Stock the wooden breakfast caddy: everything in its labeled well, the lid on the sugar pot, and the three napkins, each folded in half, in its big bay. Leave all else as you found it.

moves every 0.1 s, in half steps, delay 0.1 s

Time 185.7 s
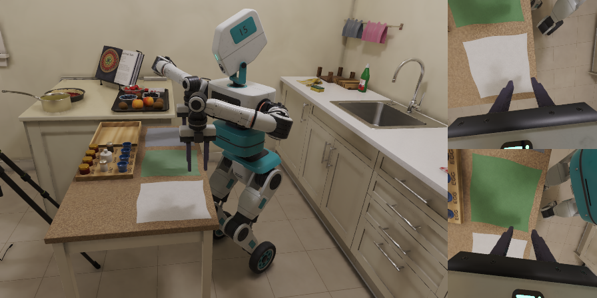C526 R472650572500600500598500518050e430578634 L483650508500600500598500518050e555601508

R474536456 L471536462
R469540451 L468540457
R468540447 L466540455
R468540447498502500500 L466540455500502502500
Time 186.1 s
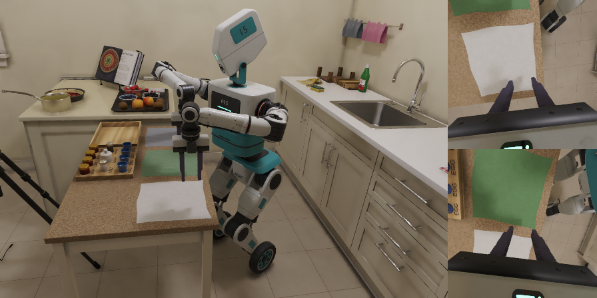C526 R466657562500600501598500518050e431584628 L477657500501600500598499518050e550604508

R468540447 L468540455
R468540447 L468540455
R471540448 L466540455
R471540452 L468540459
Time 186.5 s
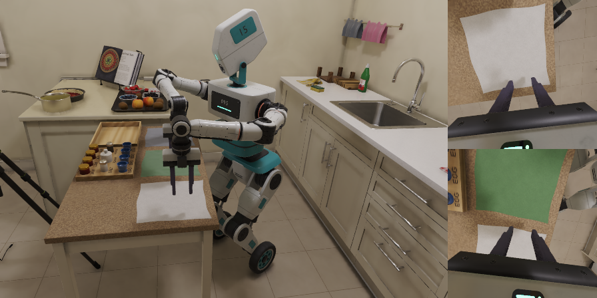C526 R459666550500600500599499517050e433591621 L469666490500600501599499517050e541608510

R477540461 L476540466
R483538471 L481540475
R489538482 L487536484
R497536492 L495536493
